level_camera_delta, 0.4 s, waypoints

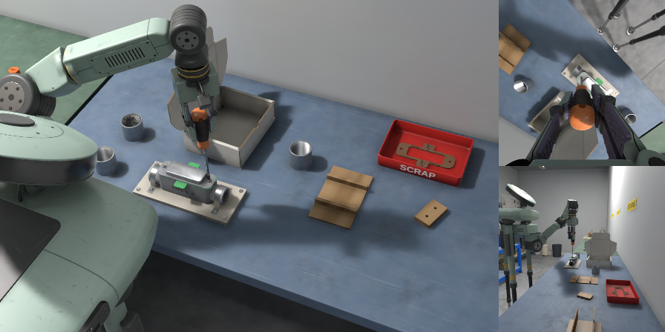R -149 1007 1077, 0 100 0, -95 0 -30, 31. Base. Camera 1249, -3 72 69, 100 5 0

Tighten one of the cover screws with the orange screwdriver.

R501500499499394501469 B500500500
